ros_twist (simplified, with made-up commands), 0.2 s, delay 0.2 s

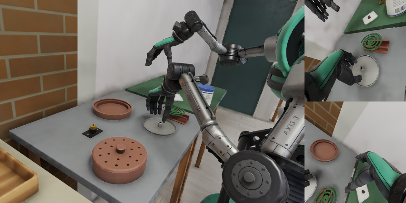R 553 -25 200, 0 0 -100, 100 0 0, 96, tips 15 -12 123, 21 106 124, 4 106 125, -13 107 122, -28 104 102. L 442 112 57, -1 0 -100, -77 64 0, 43, tips 15 -18 125, 21 -76 125, 4 -77 125, -12 -77 122, -27 -79 109. Camera 182 714 372, 42 -82 -38, -85 -50 15

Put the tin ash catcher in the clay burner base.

right_twist: {linear: {x: 0.000, y: 0.000, z: 0.000}, angular: {x: 0.00, y: 0.00, z: 0.00}}
right_gripper: {position: 0.096}
right_thumb: {thumb_x: 0.000, thumb_y: 0.000, thumb_z: 0.000}
right_index: {index_x: 0.000, index_y: 0.000, index_z: 0.000}
right_middle: {middle_x: 0.000, middle_y: 0.000, middle_z: 0.000}
right_ring: {ring_x: 0.000, ring_y: 0.000, ring_z: 0.000}
right_little: {little_x: 0.000, little_y: 0.000, little_z: 0.000}
left_twist: {linear: {x: 0.007, y: -0.005, z: -0.007}, angular: {x: 0.00, y: 0.00, z: 0.00}}
left_gripper: {position: 0.044}
left_thumb: {thumb_x: 0.000, thumb_y: 0.000, thumb_z: 0.000}
left_index: {index_x: 0.000, index_y: 0.000, index_z: 0.000}
left_middle: {middle_x: 0.000, middle_y: 0.000, middle_z: 0.000}
left_ring: {ring_x: 0.000, ring_y: 0.000, ring_z: 0.000}
left_little: {little_x: 0.000, little_y: 0.000, little_z: 0.000}
